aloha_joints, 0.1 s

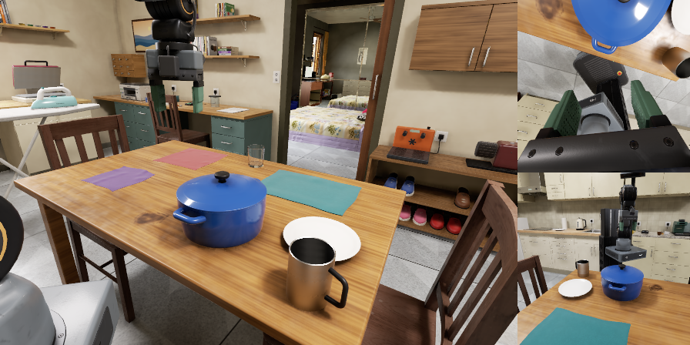R joints 33 5 100 0 76 -17, 393 -215 1114, -1 1 -100, -28 -96 0, 68. Torso joints 478. Camera -204 -248 1191, 91 -21 -36, -22 -98 2
[0.574, 0.086, 1.737, 0.001, 1.327, -0.296, 0.72, 0.478]

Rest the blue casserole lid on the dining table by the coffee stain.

[0.590, 0.225, 1.674, -0.003, 1.244, -0.153, 0.72, 0.478]
